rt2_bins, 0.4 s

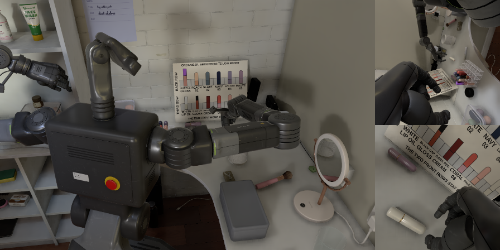R 538 -300 60, 0 0 -100, 92 39 0, 19, tips 15 23 125, 15 71 126, 6 43 74, -10 41 66, -22 39 59. L 240 282 351, 59 -10 -80, 4 99 -10, 20, tips 15 -22 125, 16 -71 126, 6 -43 74, -10 -40 66, -21 -39 59. Base. Camera -565 -414 862, 79 21 -58, 26 -97 -1

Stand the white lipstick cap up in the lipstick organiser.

0 125 137 107 128 128 128 204 128 128 128 128 128 128 128 128 128 128 128 128 128 128 128 128 128 128 128 128 128 202 128 128 128 128 128 128 128 128 128 128 128 128 128 128 128 128 128 128
